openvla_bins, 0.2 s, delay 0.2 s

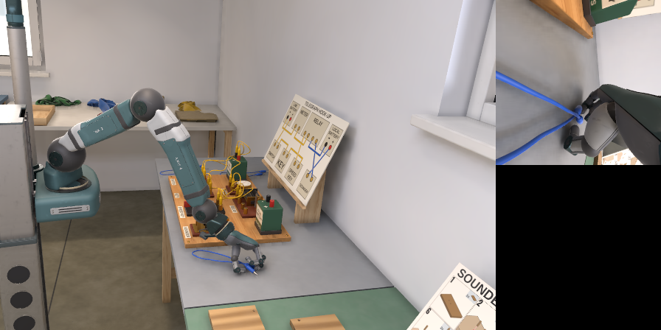R 10 329 1345, 20 95 -25, 92 -9 39, 16, tips 17 26 106, 17 68 108, 7 44 75. Base. Camera 755, 7 -94 -33

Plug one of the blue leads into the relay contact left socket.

128 128 128 128 128 128 25 128 128 128 127 131 128 128 128 128 128 128 128
